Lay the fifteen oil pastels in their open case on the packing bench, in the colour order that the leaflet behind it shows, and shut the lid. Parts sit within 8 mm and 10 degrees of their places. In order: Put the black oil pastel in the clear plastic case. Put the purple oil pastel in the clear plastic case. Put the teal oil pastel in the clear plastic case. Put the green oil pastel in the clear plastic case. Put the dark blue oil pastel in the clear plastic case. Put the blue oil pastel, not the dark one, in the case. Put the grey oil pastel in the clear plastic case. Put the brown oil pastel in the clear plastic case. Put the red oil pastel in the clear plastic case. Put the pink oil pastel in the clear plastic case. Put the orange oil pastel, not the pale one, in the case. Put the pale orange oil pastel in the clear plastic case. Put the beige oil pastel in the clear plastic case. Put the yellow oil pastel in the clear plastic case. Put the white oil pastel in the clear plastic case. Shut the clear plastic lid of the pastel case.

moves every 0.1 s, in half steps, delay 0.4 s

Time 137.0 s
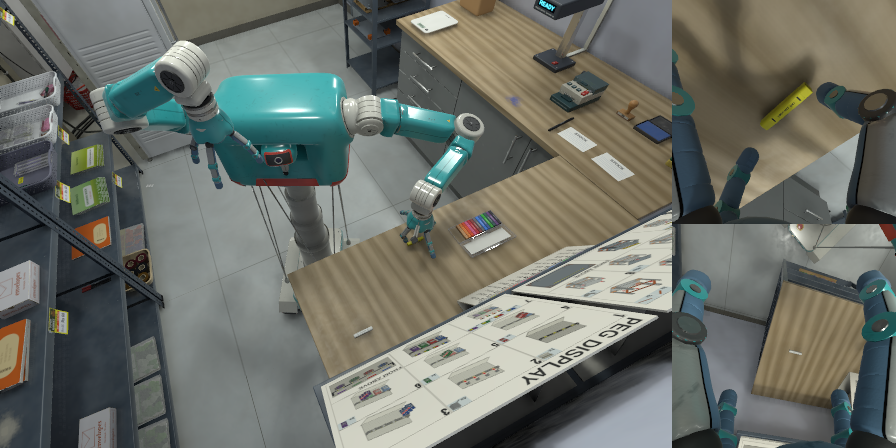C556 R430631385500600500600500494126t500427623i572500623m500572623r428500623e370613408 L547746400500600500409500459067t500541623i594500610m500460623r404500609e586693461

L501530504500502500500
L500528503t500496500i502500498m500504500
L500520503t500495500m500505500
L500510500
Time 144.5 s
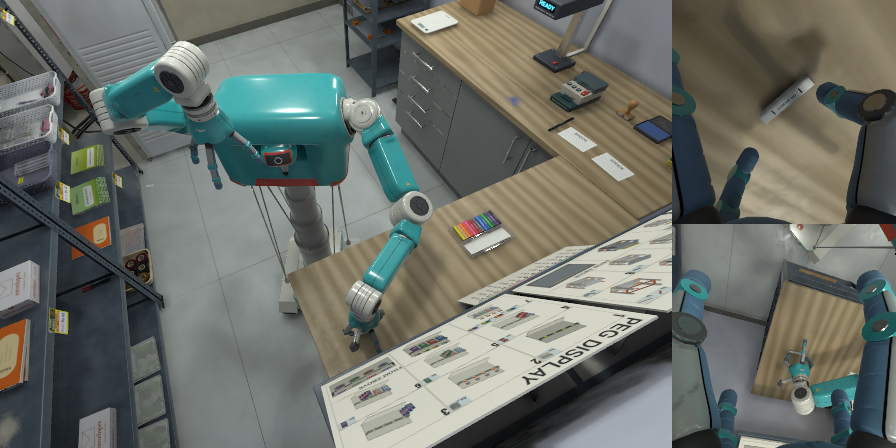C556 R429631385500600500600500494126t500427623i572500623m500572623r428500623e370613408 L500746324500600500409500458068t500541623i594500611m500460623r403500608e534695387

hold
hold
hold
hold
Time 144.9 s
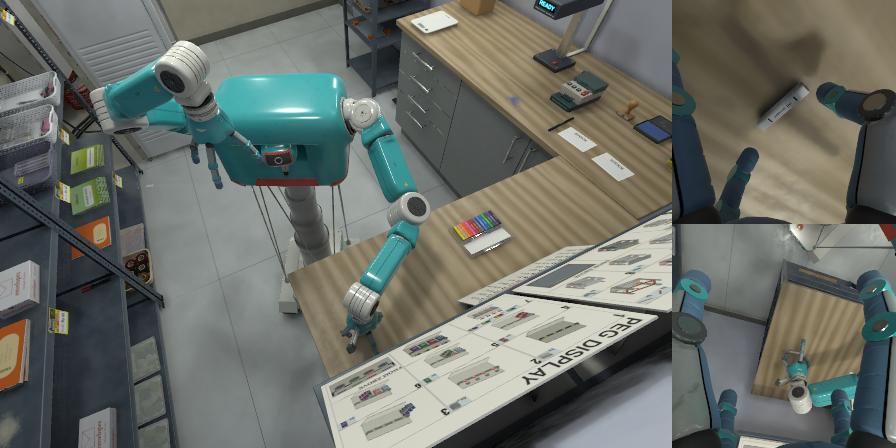C556 R429631385500600500600500494126t500427623i572500623m500572623r428500623e370613408 L500746324500600500409500458068t500541623i594500611m500460623r403500608e535695387

L501508502
L503522500
L501530502500502500500
L501526502t500496500i502500498m500504500
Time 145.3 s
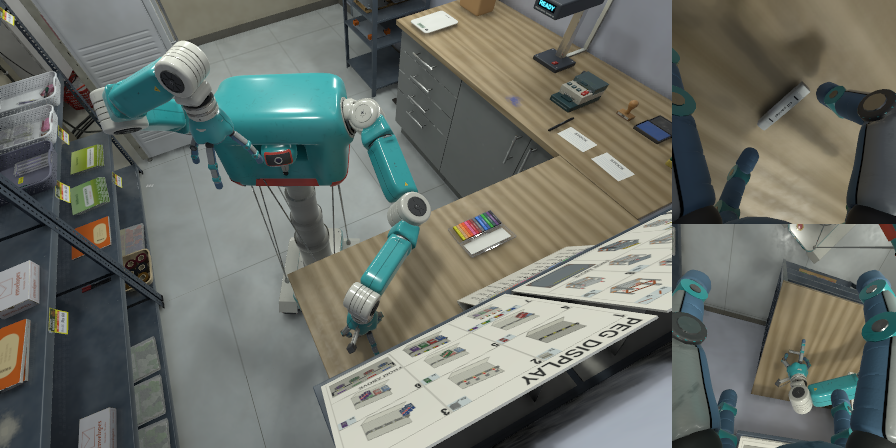C556 R430631385500600500600500494126t500427623i572500623m500572623r428500623e370613408 L500746324500600500409500458068t500541623i594500611m500460623r403500608e535695387

L501518502t500495500m500505500
L501508502t500495500
Lt500496500m500505500
Lt500496499i502500498m500505499r502500501
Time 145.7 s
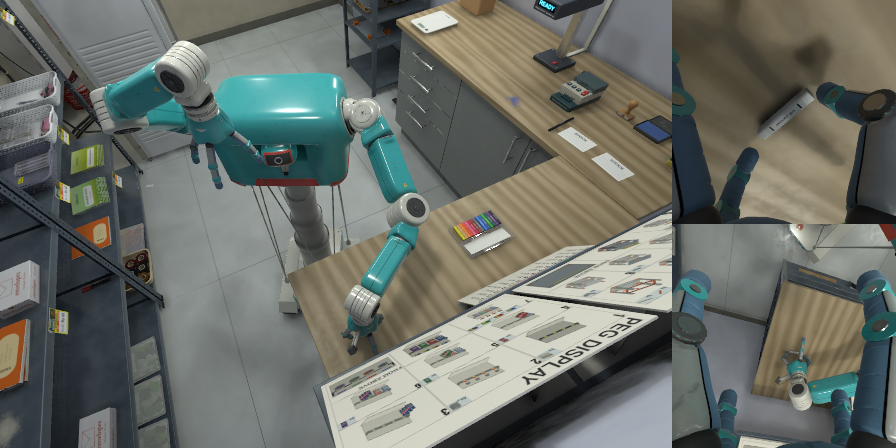C556 R430631385500600500600500494126t500427623i572500623m500572623r428500623e370613408 L500751324500600500409500459067t500541623i594500611m500460623r403500608e534697388

Lt500494498i499500500m500509498r505500504
Li497500502r505500504
Lt500494499i497500503m500509498r505500504
L500484503i498500502r505500504
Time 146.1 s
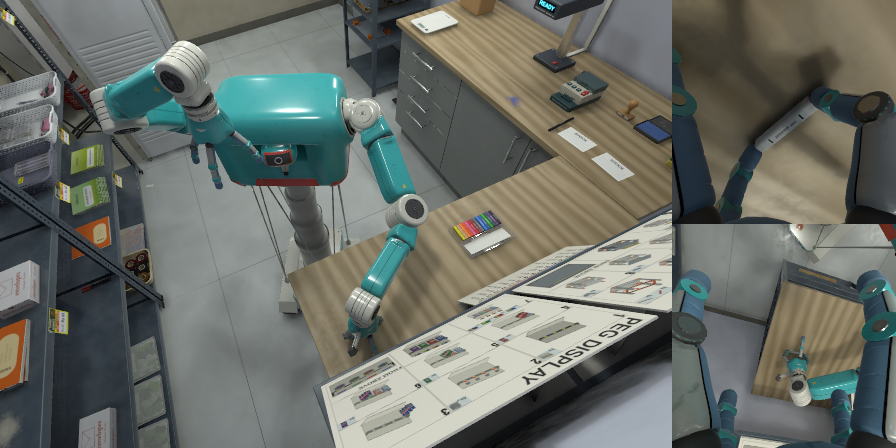C556 R430631385500600500600500494126t500427623i572500623m500572623r428500623e370613408 L500753323500600500409500459058t500535623i593500611m500464623r404500608e533698388

L504470505500498500500r505500504
L517460517500490500500i499500501r506500504
L535458536500482500500r506500504
L558462558501470502500r506500504e578510542
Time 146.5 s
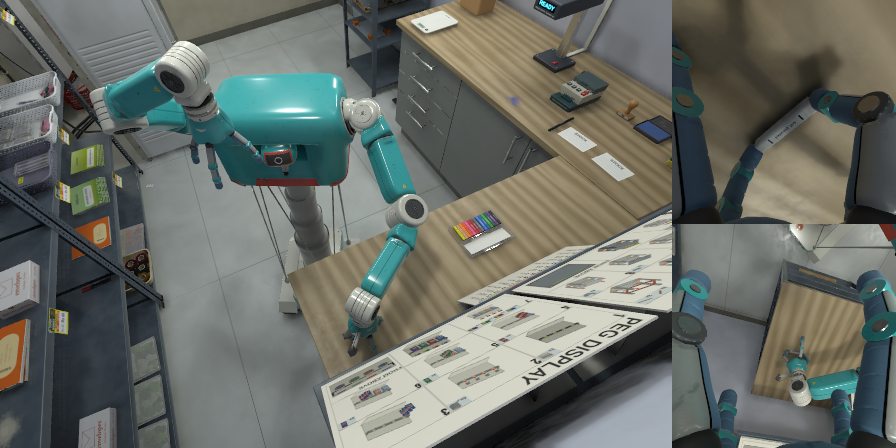C556 R430631385500600500600500494126t500427623i572500623m500572623r428500623e370613408 L500753324500600500409500459056t500534623i588500615m500465623r409500613e534697388

L577466574500458503500r506500503e594514560
L584476584498454501500e598512572
L588484588498452501500
L589492590501452502500
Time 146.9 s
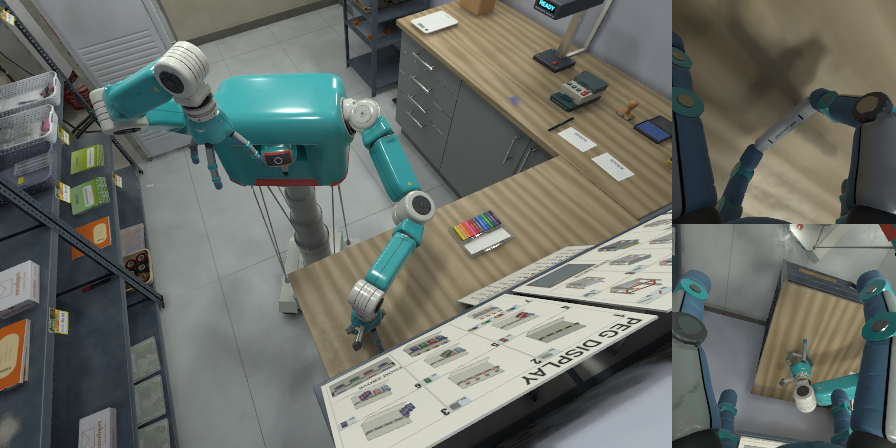C556 R429631384500600500600500494126t500427623i572500623m500572623r428500623e370613408 L505746329500600499413499451056t500534623i587500616m500465623r415500617e545697393

L589494590501450502500
L588498588498450501500
L588498588498452501500
L588498588500452500500e560470611
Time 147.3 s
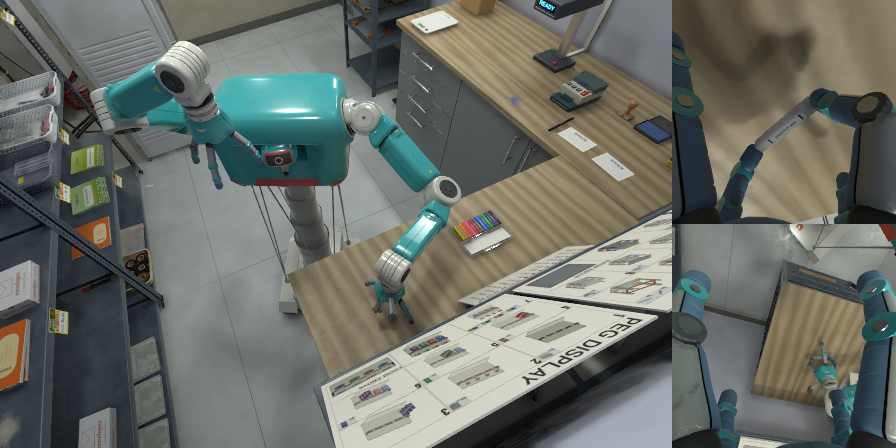C556 R430631385500600500600500494126t500427623i572500623m500572623r428500623e370613408 L524742347499600498435497424056t500534623i587500616m500465623r421500620e566698410

L588498588500452500500
L584502584498454501500
L579504580498456501500e533428600
L575506578499458498500e521436592
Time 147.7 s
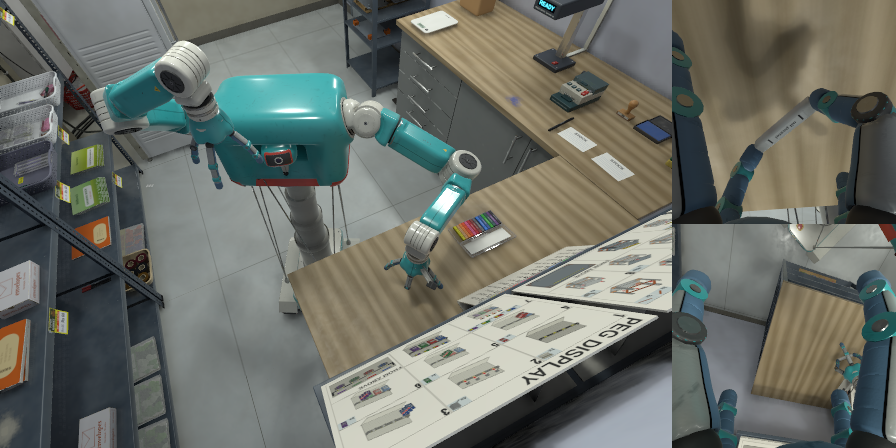C556 R430631385500600500600500494126t500427623i572500623m500572623r428500623e370613408 L543741365499600496467496406056t500534623i587500616m500465623r421500620e581693433

L572506575500460497500e508486592
L572508575500462500500e498524595
L576510577500460500500e492526594
L571508571499462498500e489514581
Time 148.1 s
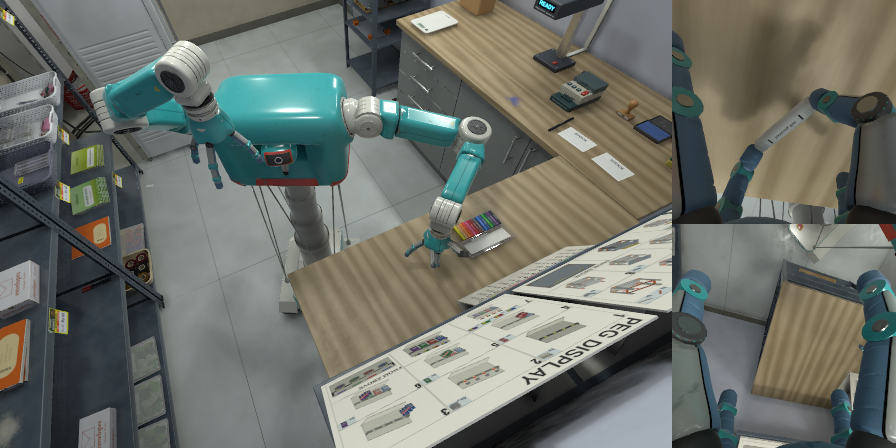C556 R430631385500600500600500494126t500427623i572500623m500572623r428500623e370613408 L561742383500600494501494400056t500534623i587500616m500465623r421500620e589680455

L550504552500472497500
L530502530502484499500
L513500513
L504500505500498500500
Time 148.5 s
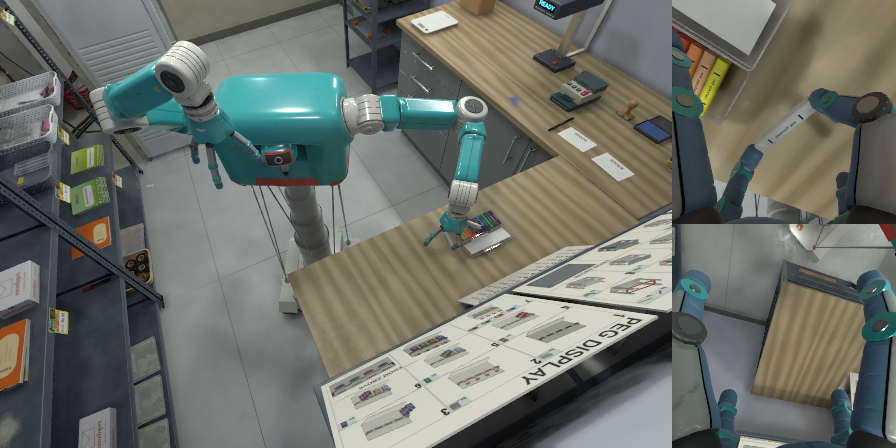C556 R430631385500600500600500494126t500427623i572500623m500572623r428500623e370613408 L576744399501600494530494405056t500534623i587500616m500465623r421500620e587684475

hold
hold
hold
hold
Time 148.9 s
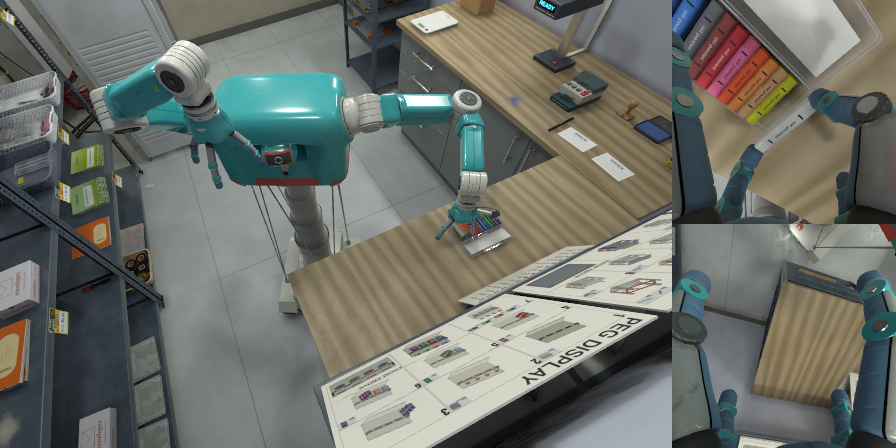C556 R430631385500600500600500494126t500427623i572500623m500572623r428500623e370613408 L582745404502600494540493408056t500534623i587500616m500465623r421500620e587684479

L499498498
L497498497
L499498498
hold
hold
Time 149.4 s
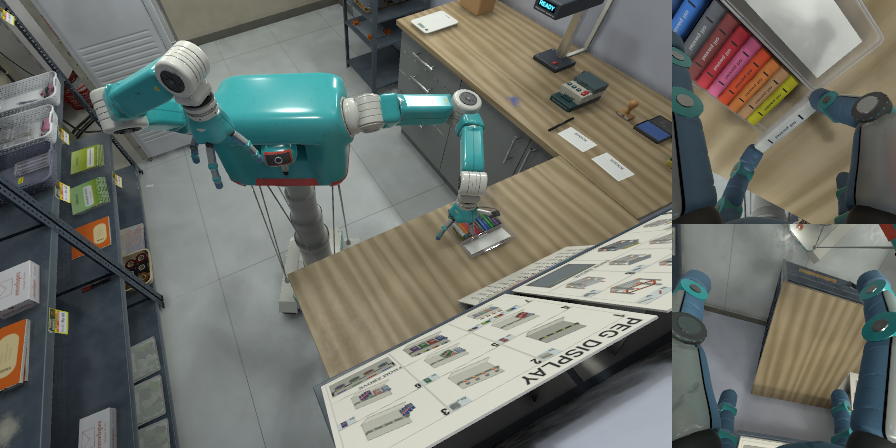C556 R430631385500600500600500494126t500427623i572500623m500572623r428500623e370613408 L582745404503600494540493409056t500534623i587500616m500465623r421500620e587684479

L500512503
L501524504499500498500
L501526502
L501518502
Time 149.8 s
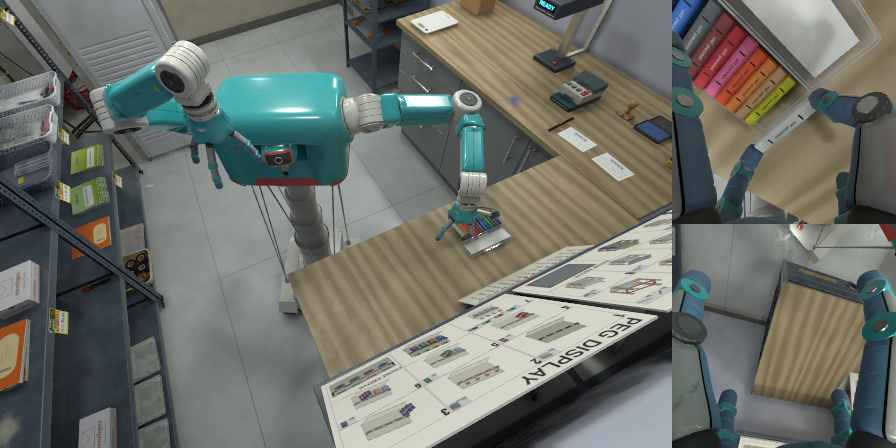C556 R430631385500600500600500494126t500427623i572500623m500572623r428500623e370613408 L582745404503600494540493409056t500534623i587500616m500465623r421500620e587684479

L500510503
L498502504501500502500
L498500504505500503500
L500502500509500505500t500496499m500506499
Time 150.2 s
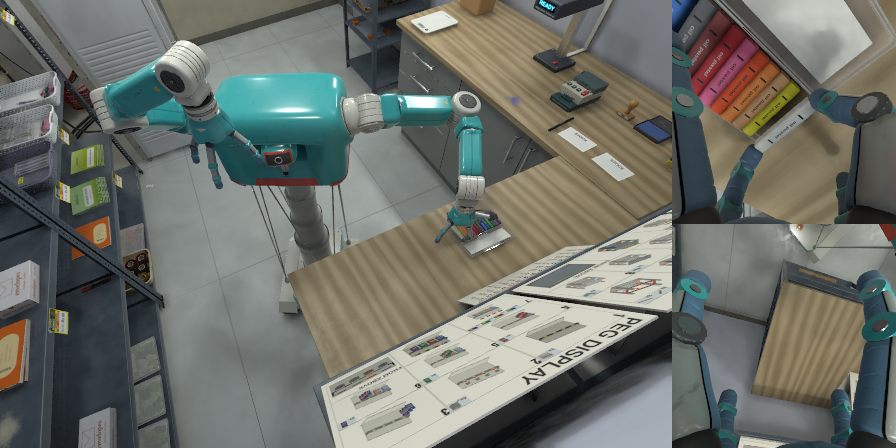C556 R430631385500600500600500494126t500427623i572500623m500572623r428500623e370613408 L582751404503600493540493409056t500534623i587500616m500465623r421500620e586686479

L502500499508500504500t500498500m500502500
Lt500501500m500499500
Lt500502500m500498500
Lt500503500m500497500
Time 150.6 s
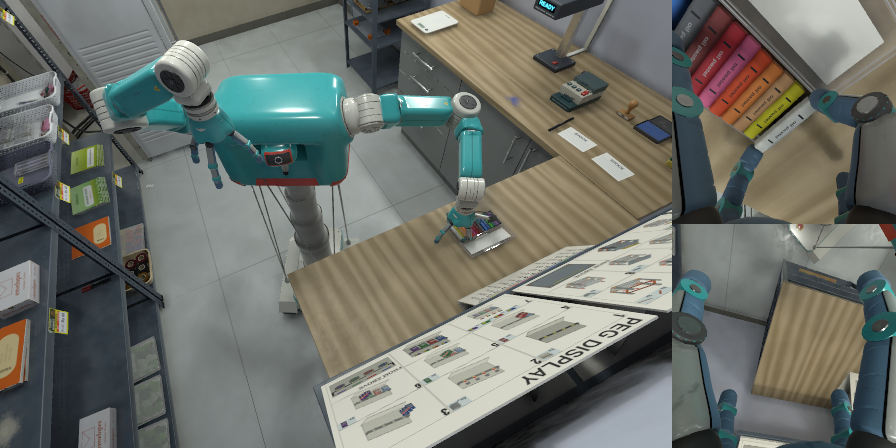C556 R430631385500600500600500494126t500427623i572500623m500572623r428500623e370613408 L582752404501600498540498408056t500535623i587500616m500465623r421500620e587686477

hold
Lt500502500i503500498r495500498
L500494500i505500496r491500495
L500480500i507500494r489500493
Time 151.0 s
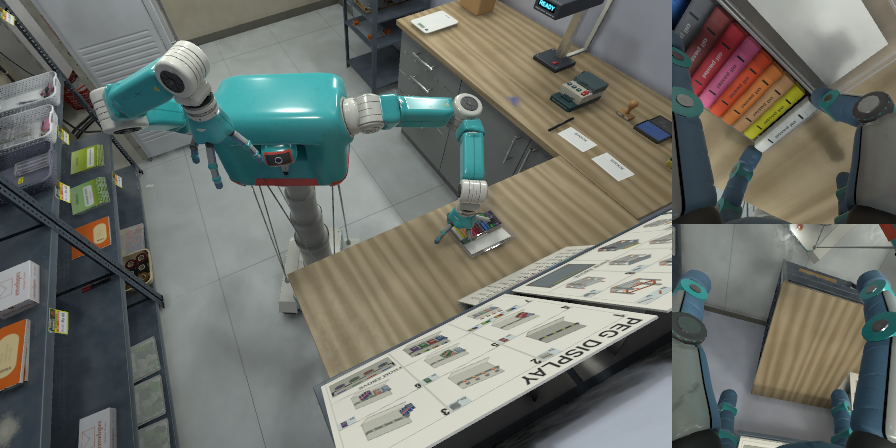C556 R430631385500600500600500494126t500427623i572500623m500572623r428500623e370613408 L582752404500600499540499408060t500537623i587500616m500463623r421500620e587686476

L504464499t500496500i507500494m500504500r487500491
L519456492504506502500t500488500m500512500
L537458482511514504500t500488500
L564472468515524506500t500498500m500502500
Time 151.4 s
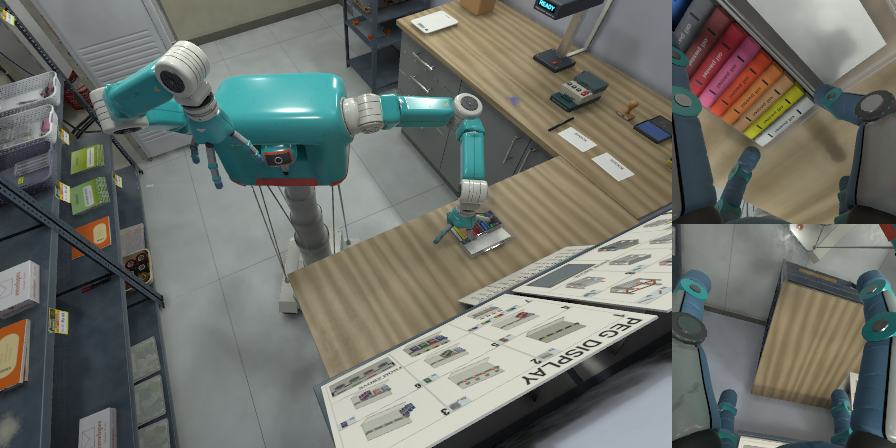C556 R430631385500600500600500494126t500427623i572500623m500572623r428500623e370613408 L582750404500600499540499408063t500538623i590500614m500462623r413500616e587685477

L582486458519532508500t500495498i501500499m500508498r502500502
L587496457521532506500t500499500i503500498m500501500r500500499
L580502462518530503500t500494499i502500498m500506499r501500501
L560504472514524501500t500494499i499500501m500507498r503500503
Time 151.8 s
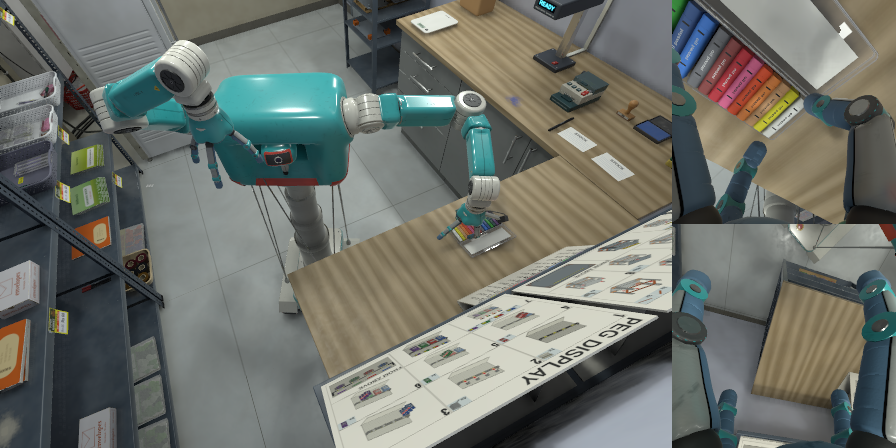C556 R429631385500600500600500494126t500427623i572500623m500572623r428500623e370613408 L590743400498600506531506405044t500528623i594500611m500471623r404500609e589680469

L539504481510516500500t500501500i502500498m500499500r498500498
L519502492504508499500t500498499i499500500m500504499r498500498
Lt500502501i502500498m500498502r497500497
L501498502i503500497
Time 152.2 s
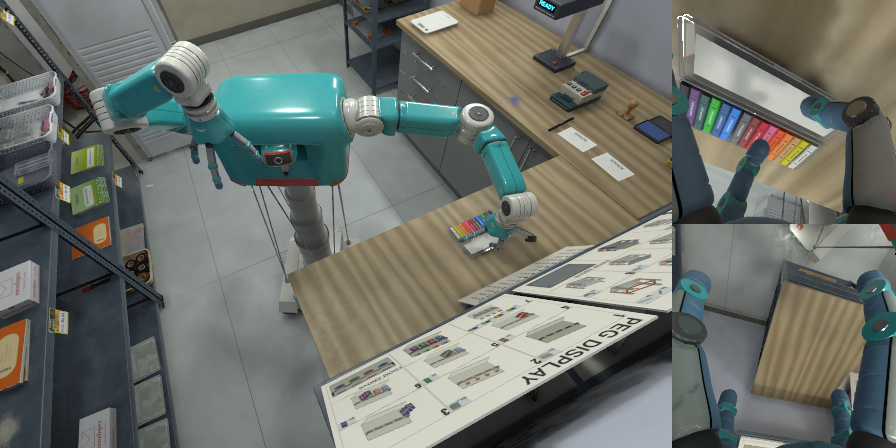C556 R430631385500600500600500494126t500427623i572500623m500572623r428500623e370613408 L607743392497598520509521403035t500524622i595500610m500476622r406500611e588680451

Li502500498
Li502500498
L500498500
L501504502i502500498
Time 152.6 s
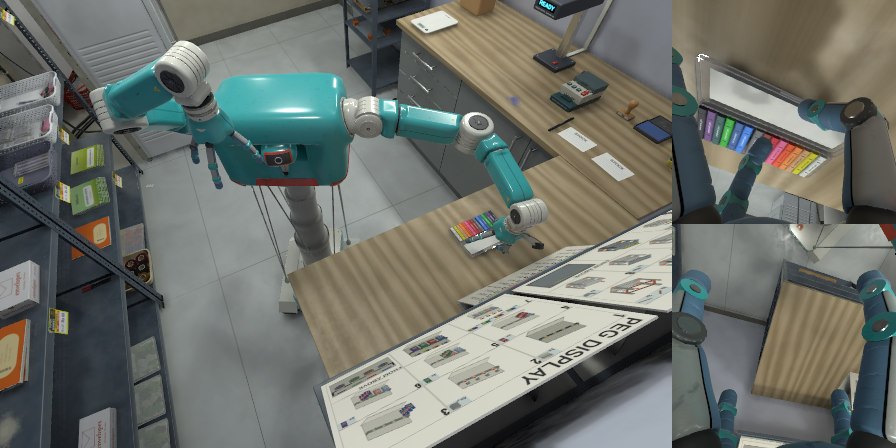C556 R430631385500600500600500494126t500427623i572500623m500572623r428500623e370613408 L609743391498597523506523403035t500524623i593500611m500476623r404500609e588681448

L504522502
L505534503
L503536503i502500498
L498528504i502500498
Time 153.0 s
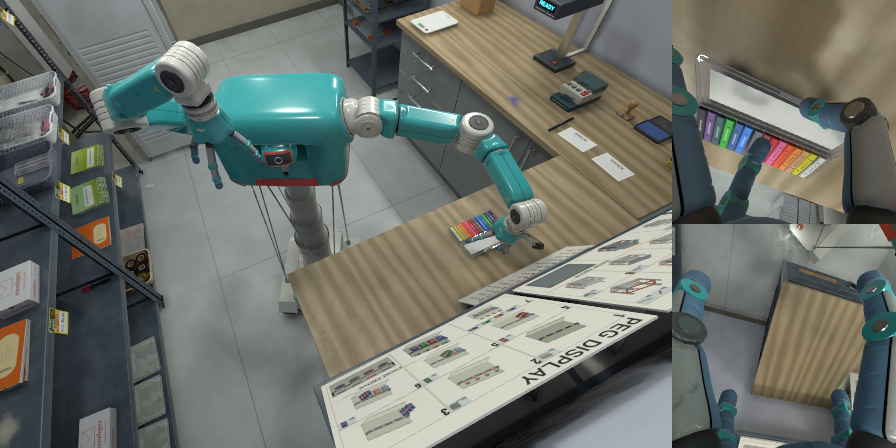C556 R430631385500600500600500494126t500427623i572500623m500572623r428500623e370613408 L609744391499597522506522403036t500525623i592500612m500475623r404500608e587682448

L496518508
L495508512
L494500515e503502516
L494494515i504500497
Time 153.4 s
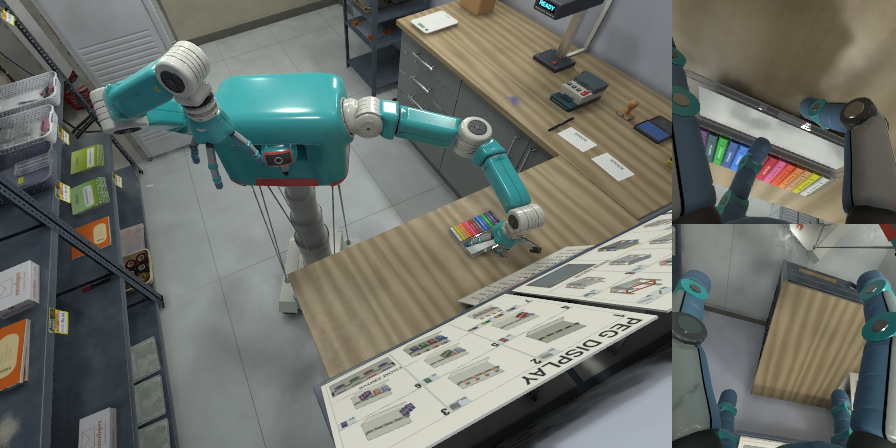C556 R430631385500600500600500494126t500427623i572500623m500572623r428500623e370613408 L610751392498597522506523403036t500525623i591500613m500475623r404500608e587686447

L495484512
L496474508
L496466511497498500500i503500497
L494460518494498499500i503500497
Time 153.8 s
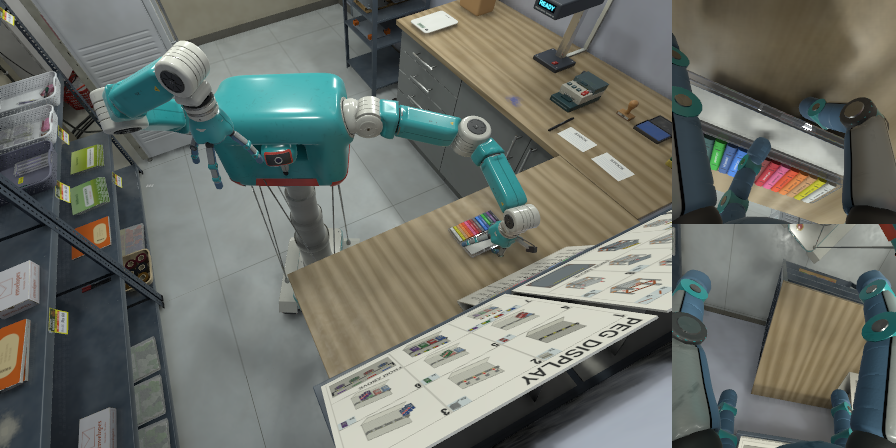C556 R430631385500600500600500494126t500427623i572500623m500572623r428500623e370613408 L609752394499597522506522403037t500525623i590500614m500475623r404500608e587686450

L492460528492500499500i503500497
L487464534487500500500
L483470540483500498500
L480480542480500498500
